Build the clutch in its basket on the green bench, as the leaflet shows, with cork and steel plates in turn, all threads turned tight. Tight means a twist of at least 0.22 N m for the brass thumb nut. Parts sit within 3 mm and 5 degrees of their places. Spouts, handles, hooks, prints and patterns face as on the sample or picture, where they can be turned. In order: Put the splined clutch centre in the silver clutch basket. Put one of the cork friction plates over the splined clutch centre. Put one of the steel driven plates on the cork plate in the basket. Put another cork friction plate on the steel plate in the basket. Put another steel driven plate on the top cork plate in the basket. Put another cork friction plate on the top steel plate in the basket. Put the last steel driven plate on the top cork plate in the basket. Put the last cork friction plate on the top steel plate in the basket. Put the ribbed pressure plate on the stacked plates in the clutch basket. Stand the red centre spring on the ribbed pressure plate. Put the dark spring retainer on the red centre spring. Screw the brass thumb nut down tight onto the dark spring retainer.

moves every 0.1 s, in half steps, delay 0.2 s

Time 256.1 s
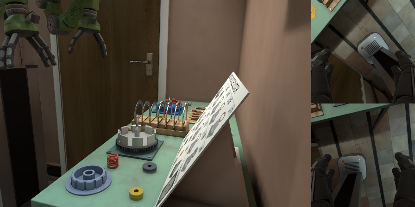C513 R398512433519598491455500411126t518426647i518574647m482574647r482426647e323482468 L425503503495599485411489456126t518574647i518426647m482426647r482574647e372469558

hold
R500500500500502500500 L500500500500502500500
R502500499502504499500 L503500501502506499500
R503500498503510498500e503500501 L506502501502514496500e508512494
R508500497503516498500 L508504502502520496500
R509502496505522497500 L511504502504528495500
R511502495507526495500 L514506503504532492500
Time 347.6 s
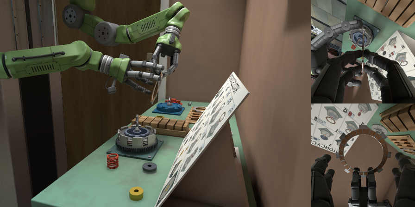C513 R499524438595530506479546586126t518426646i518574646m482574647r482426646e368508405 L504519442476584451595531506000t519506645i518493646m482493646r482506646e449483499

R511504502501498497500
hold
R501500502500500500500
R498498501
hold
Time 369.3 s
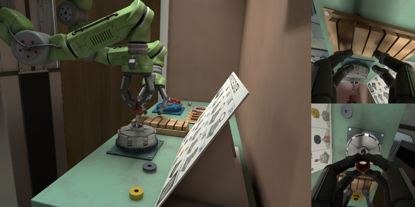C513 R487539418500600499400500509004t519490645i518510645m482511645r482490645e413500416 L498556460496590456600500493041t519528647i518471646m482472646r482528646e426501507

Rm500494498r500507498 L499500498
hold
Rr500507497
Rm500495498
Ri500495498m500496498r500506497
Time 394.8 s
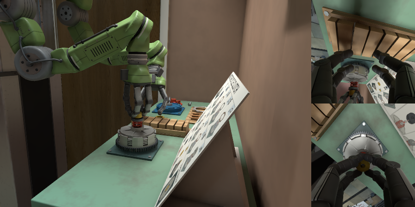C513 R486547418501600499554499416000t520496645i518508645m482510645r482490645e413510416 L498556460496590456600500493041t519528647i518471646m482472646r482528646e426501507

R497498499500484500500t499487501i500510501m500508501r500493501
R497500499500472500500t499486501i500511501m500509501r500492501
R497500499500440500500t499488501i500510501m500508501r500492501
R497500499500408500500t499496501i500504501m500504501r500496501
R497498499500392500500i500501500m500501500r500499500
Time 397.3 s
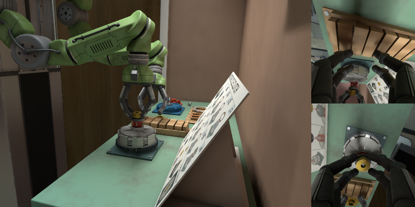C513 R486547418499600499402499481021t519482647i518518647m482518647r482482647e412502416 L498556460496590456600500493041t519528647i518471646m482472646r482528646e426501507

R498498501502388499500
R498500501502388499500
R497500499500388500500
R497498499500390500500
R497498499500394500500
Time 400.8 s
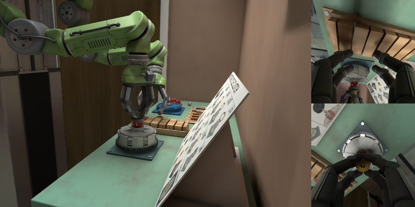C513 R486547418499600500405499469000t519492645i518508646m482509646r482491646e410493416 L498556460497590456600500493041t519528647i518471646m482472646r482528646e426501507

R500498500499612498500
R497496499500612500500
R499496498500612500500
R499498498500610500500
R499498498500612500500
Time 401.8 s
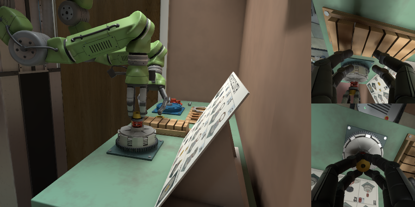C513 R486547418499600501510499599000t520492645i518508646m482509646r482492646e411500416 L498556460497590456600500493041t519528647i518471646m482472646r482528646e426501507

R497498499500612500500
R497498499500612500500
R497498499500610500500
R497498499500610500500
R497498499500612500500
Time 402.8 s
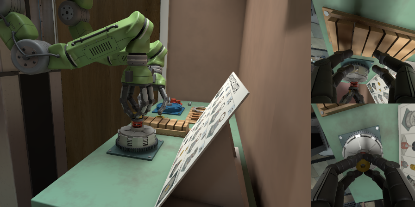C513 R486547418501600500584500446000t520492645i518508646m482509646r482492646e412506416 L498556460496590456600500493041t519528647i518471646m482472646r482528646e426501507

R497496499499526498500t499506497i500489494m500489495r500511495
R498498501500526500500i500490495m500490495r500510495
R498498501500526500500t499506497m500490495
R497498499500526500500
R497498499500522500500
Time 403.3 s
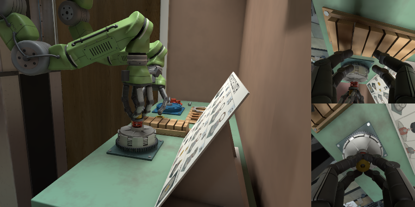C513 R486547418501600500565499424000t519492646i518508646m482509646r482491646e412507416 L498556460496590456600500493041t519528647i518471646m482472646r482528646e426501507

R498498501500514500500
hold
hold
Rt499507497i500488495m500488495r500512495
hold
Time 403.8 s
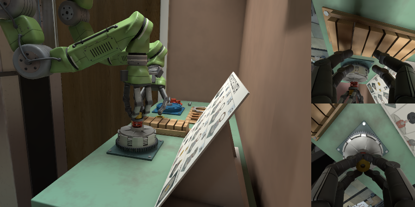C513 R486547418501600499554499416000t519492646i518508646m482509646r482491646e413509416 L498556460496590456600500493041t519528647i518471646m482472646r482528646e426501507

hold
R497496499500498500500t500503499i500494498m500494498r500506498
R497498499500494500500t500499500i500500499m500500499r500499500
R498498501500488500500t500499500i500501500m500501500
R498498501500480500500t500498500i500501500m500502500r500499500
R497498499500454500500t500498500i500502500m500502500r500498500
R497498499500418500500t500496500i500503500m500504500r500497500
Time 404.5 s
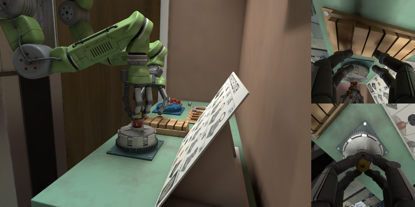C513 R486547418501600500560499420004t520491646i518510646m482510646r482489646e413509416 L498556460496590456600500493041t519528647i518471646m482472646r482528646e426501507

R498500501500396500500t499492500i500507499m500508500r500493500
R498500501500390500500t498491500i500508499m500509500r500493500
R497498499500388500500t499494500r500496500
R497498499502388499500t499499500i500502500m500502500
R499500498500390500500
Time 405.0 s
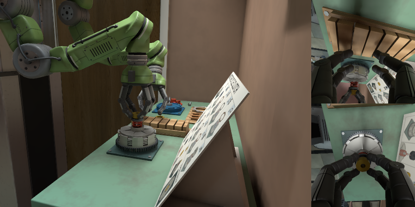C513 R486547418501600500600499490020t519482646i518518646m482518646r482482646e413508416 L498556460496590456600500493041t519528647i518471646m482472646r482528646e426501507

R499500498500390500500
R498498501500388500500
R498498501500388500500
R497500499500388500500
R497498499500388500500
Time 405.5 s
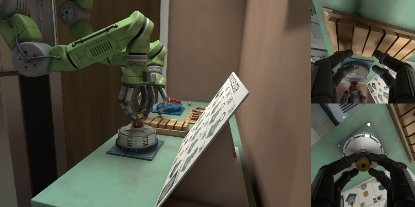C513 R486547418500600501567499575021t518482646i518519646m482519646r482482646e413507415 L498556460496590456600500493041t519528647i518471646m482472646r482528646e426501507

R497498499500390500500
R498500501500390500500
R498500501500388500500
R498498501499388498500
R498498501500388500500
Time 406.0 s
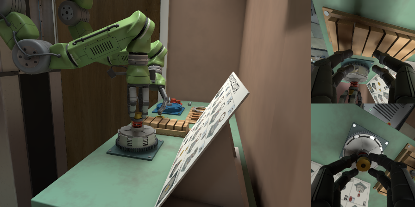C513 R486547418499600501459499591020t518482646i518518646m482519646r482482646e413505416 L498556460496590456600500493041t519528647i518471646m482472646r482528646e426501507

R499498498500388500500
R497500499502388499500
R498500501502390499500
R498498501499390498500
R497498499499388498500
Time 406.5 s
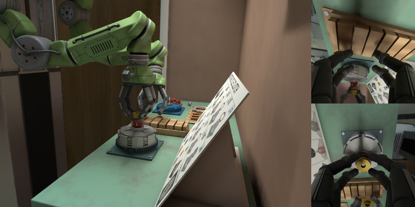C513 R486547418499600500402499520020t518482646i518518646m482519646r482482646e412503416 L498556460496590456600500493041t519528647i518471646m482472646r482528646e426501507

R497500499500388500500
R497498499500390500500
R498498501500390500500
R498500501500390500500
R497498499500388500500
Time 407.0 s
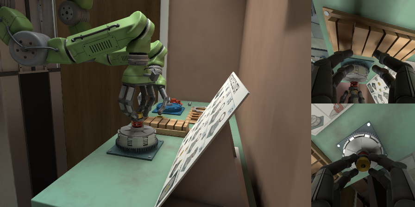C513 R486547418500600499433499426020t518482646i518518646m482519646r482482646e411500416 L498556460496590456600500493041t519528647i518471646m482472646r482528646e426501507

R497498499500388500500
R498498501502406499500
R497500499502434499500
R497500499500450500500
R499500498500454500500
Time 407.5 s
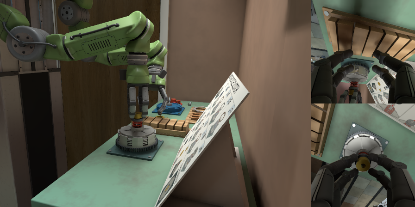C513 R486547418500600499526499404020t518482646i518518646m482519646r482482646e410497416 L498556460496590456600500493041t519528647i518471646m482472646r482528646e426501507

R500498500500456500500
R498500501500464500500
R498498501499476498500
R497498499499488498500
R497498499
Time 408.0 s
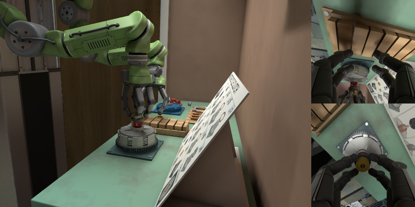C513 R486547418500600500566500424020t518482646i518518646m482519646r482482646e409490416 L498556460496590456600500493041t519528647i518471646m482472646r482528646e426501507

hold
R498500501502500499500
hold
R497498499500500500500
hold
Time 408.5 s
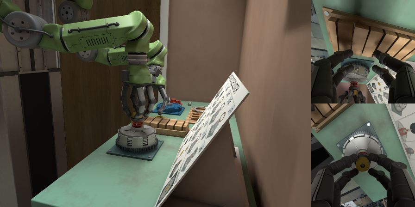C513 R486547418501600500568499427020t518482646i518518646m482519646r482482646e409488416 L498556460496590456600500493041t519528647i518471646m482472646r482528646e426501507

hold
R498498501500504500500
R498498501500508500500t500503500i500497500m500496500r500505500
R500500500500510500500
R497500499500514500500t500503500i500496500
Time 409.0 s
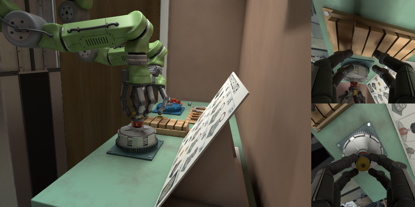C513 R486547418501600500567499425020t518482646i518518646m482519646r482482646e409488416 L498556460496590456600500493041t519528647i518471646m482472646r482528646e426501507

R497500499500522500500t500503500i500496500m500496500r500505500
R497498499500534500500t500503501m500496501r500499500
R498498501500564500500t500504500i500496500r500499500
R498498501500594500500t500499500i500496501m500495500
R498500501500608500500m500494500
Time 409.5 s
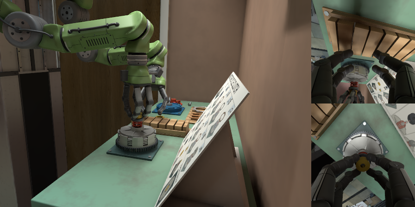C513 R486547418501600500552499415012t518486646i518514646m482514646r482487647e409488416 L498556460496590456600500493041t519528647i518471646m482472646r482528646e426501507

R497500499500612500500i500496500m500498499
R498500501500612500500i500494500m500499499
R498500501500612500500
R498498501500610500500t500501500i500498499m500496499r500502500
R498498501500612500500t500505498i500493496m500490496r500508497
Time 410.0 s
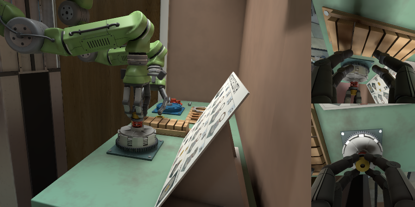C513 R486547418500600499459499409008t518485646i518509647m482512647r482485647e410492416 L498556460496590456600500493041t519528647i518471646m482472646r482528646e426501507

R499500503500610500500t500509496i500487493m500483493r500514494
R499498503500610500500t500511496i500484492m500481492r500517493
R499498503500612500500t500508497m500482492
R501498502500612500500
R501496502500612500500i500488493
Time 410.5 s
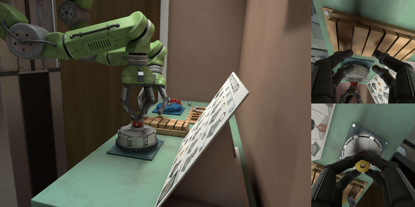C513 R486547418499600500400499500000t518491644i518504645m482509646r482488646e410497416 L498556460497590456600500493041t519528647i518471646m482472646r482528646e426501507

R502496499498612501500
R502496499498610501500
R502496499499612498500
R502496499499612498500
R501496497500612500500
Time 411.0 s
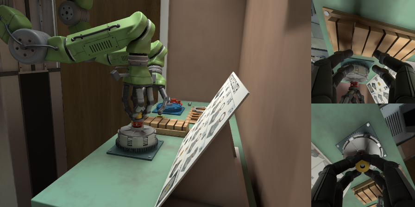C513 R486548418498600501450499586000t519491644i518505645m482509646r482489646e411500416 L498556460496590456600500493041t519528647i518471646m482472646r482528646e426501507

R501496497500612500500
R501496497500612500500
R499498498500612500500
R498498497500612500500
R498496497500610500500
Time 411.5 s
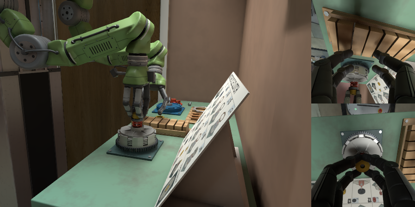C513 R486548418500600501540499591000t519491644i518505645m482509646r482489646e411503415 L498556460496590456600500493041t519528647i518471646m482472646r482528646e426501507

R498498497500610500500
R498498497500612500500
R496496498500612500500
R496498498500612500500
R496498498500610500500
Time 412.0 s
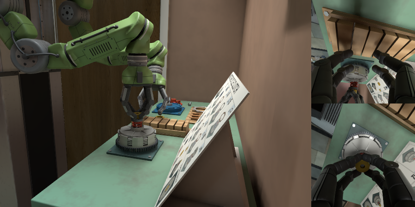C513 R486548418501600501599499511000t519491644i518505645m482509646r482489646e412506416 L498556460496590456600500493041t519528647i518471646m482472646r482528646e426501507

R496496498500600500500
R496496501500582500500
R496496501500548500500
R496496501502518499500
hold
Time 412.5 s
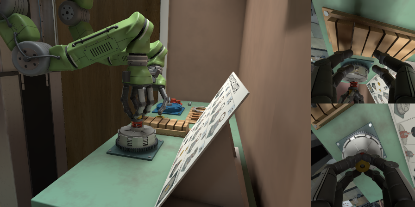C513 R487548418501600499564499423000t519491644i518505645m482509646r482489646e412507416 L498556460496590456600500493041t519528647i518471646m482472646r482528646e426501507

hold
hold
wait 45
R496496501500494500500t500504498i500489494m500485493r500513494
R496498501500490500500t500500499i500497497m500493496r500507497
R496498501500484500500t500494502i500508501m500504500r500498500
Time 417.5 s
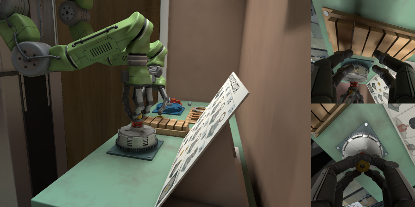C513 R487548418501600500561499421000t519491644i518505645m482509646r482489646e412507416 L498556460496590456600500493041t519528647i518471646m482472646r482528646e426501507

R496496501500472500500t500491503i500513502m500510501r500494501
R497496499500438500500t499490503i500513502m500510501r500493501
R497498499500406500500i500511501m500508500r500494501
R499500498500392500500t500498500i500505500m500503500r500497500
R499500498500388500500i500501500
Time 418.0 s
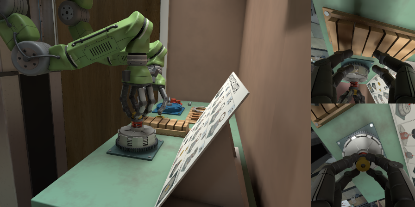C513 R486547418501600500580499440016t519483647i518515647m482516647r482484646e412507416 L498556460497590456600500493041t519528647i518471646m482472646r482528646e426501507

R499500498500388500500i500498500m500499500r500501500
R498498501500390500500t500501500
R498498501500390500500
R497498499500388500500
R497500499500388500500
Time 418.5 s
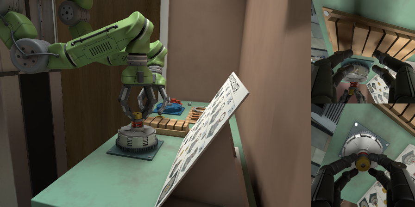C513 R486547418501600501588499547021t519481647i518518647m482519647r482482647e412505416 L498556460496590456600500493041t519528647i518471646m482472646r482528646e426501507

R498500501500390500500
R498500501500388500500
R498498501500388500500
R497498499500390500500
R497498499500388500500
